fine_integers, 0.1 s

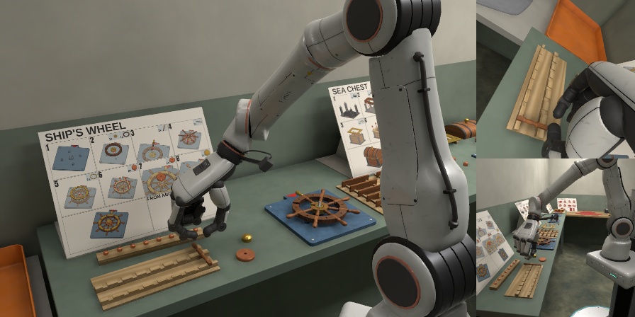R 522 -154 55, 1 -2 -100, 72 69 -1, 1, tips 25 50 155, 26 84 157, 9 61 105, -14 57 93, -30 55 85. Base. Camera 81 583 603, 39 -84 -38, -91 -42 -1
52153,-15409,5450,12313,28697,-215,79,2488,5045,15452,2565,8372,15674,903,6135,10539,-1385,5708,9345,-3007,5526,8467,0,0,0

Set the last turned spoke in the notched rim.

52195,-14827,3457,11289,29258,-13,93,2493,5040,15445,2562,8340,15658,897,6150,10567,-1395,5782,9271,-3056,5559,8441,4,0,1
